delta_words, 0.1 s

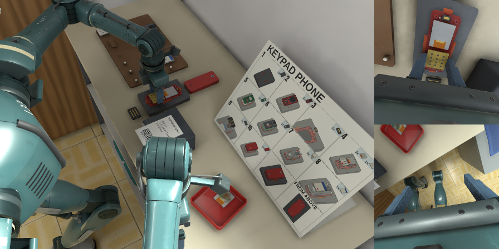R -27 621 248, 0 100 0, 21 0 -98, 110. L -95 805 722, 0 100 0, 49 0 -87, 41. Base. Camera 841, 0 80 60, 100 0 0

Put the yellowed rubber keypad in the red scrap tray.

R right 0 L up 9 away 1 close 13 B500500500
